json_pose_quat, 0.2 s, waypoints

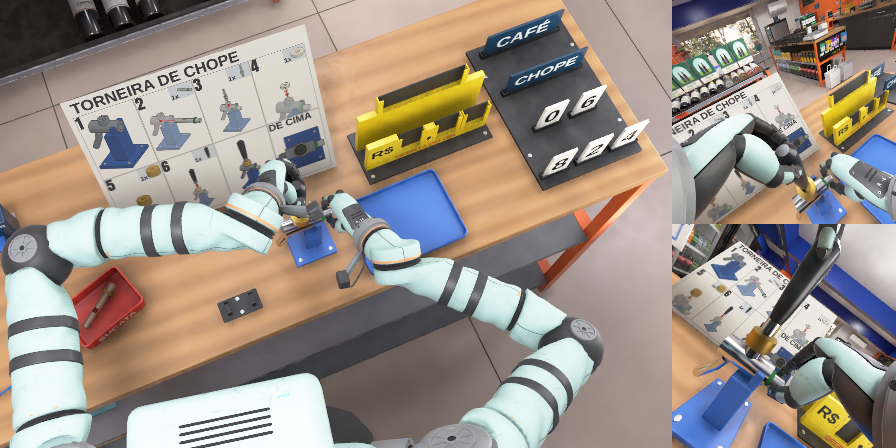R 503 -99 965, 31 34 -89, 85 32 42, 5, tips 13 27 104, 13 50 106, 6 38 53. L 489 -52 1105, 9 -40 -91, -98 -22 0, 22, tips 12 -22 104, 18 -56 105, 3 -57 105. Base. Camera 18 -85 2197, 35 -2 -94, -5 -100 0
{"right": {"position": [0.503, -0.099, 0.965], "rotation": [0.039, 0.534, 0.812, 0.234], "gripper": 0.005, "thumb": [0.013, 0.027, 0.104], "index": [0.013, 0.050, 0.106], "middle": [0.006, 0.038, 0.053]}, "left": {"position": [0.489, -0.052, 1.105], "rotation": [0.132, 0.763, -0.611, 0.165], "gripper": 0.022, "thumb": [0.012, -0.022, 0.104], "index": [0.018, -0.056, 0.105], "middle": [0.003, -0.057, 0.105]}, "base": [0.000, 0.000, 0.000]}

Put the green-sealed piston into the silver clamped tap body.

{"right": {"position": [0.502, -0.098, 0.965], "rotation": [0.039, 0.533, 0.812, 0.234], "thumb": [0.013, 0.026, 0.104], "index": [0.013, 0.052, 0.106]}, "left": {"position": [0.489, -0.051, 1.105], "gripper": 0.023, "thumb": [0.012, -0.021, 0.104], "index": [0.018, -0.057, 0.105], "middle": [0.003, -0.058, 0.105]}}
